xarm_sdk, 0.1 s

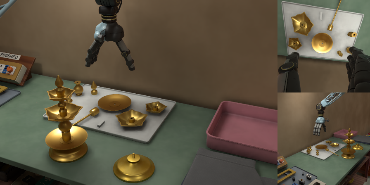R 810 392 207, -1 2 -100, -51 86 2, 152, tips 0 -92 176, 30 90 178, 0 90 178, -30 90 178. Base. Camera 47 -746 780, 55 69 -46, 78 -63 -2
arm.set_servo_cartesian([810.5, 391.7, 207.2, 178.7, 0.0, -149.3])
arm.set_gripper_position(850)
arm.move_thumb(0.0, -92.4, 176.0)
arm.move_index(30.3, 90.2, 178.2)
arm.move_middle(0.0, 90.2, 178.2)
arm.move_ring(-30.3, 90.2, 178.2)
base.move(0.0, 0.0, 0.0)

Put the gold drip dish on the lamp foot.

arm.set_servo_cartesian([810.7, 392.1, 185.0, 178.7, 0.1, -149.3])
